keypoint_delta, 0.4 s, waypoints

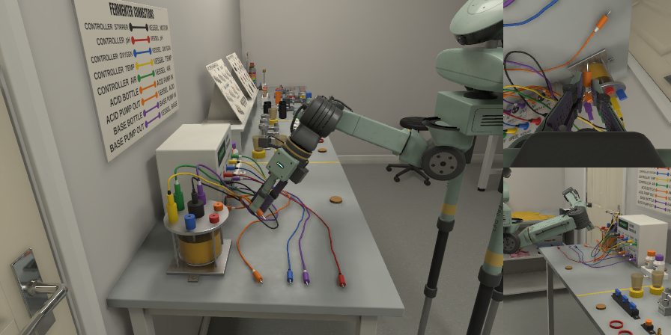R 2 374 702, -56 83 3, -43 -26 -86, 13. Base. Camera 528, -1 37 93, 100 4 0

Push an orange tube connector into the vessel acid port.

R531512487424424522442436540 B500500500
